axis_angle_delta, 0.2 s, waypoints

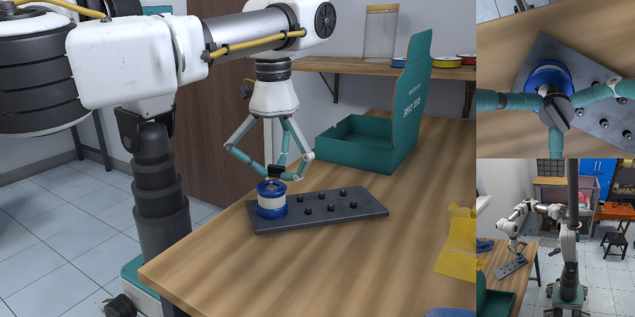R 425 -51 70, 0 1 -100, 72 69 1, 28, tips 0 -19 165, 18 11 166, -18 11 167. Camera 726 -548 379, -57 72 -39, 80 59 -6

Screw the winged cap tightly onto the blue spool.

position: -0.8 -0.7 0.0; rotation: -0.13 0.14 0.98 3.5; gripper: 1.4; thumb: 0.0 0.9 -0.4; index: -1.5 -0.8 -0.8; middle: 1.5 -0.8 -0.8
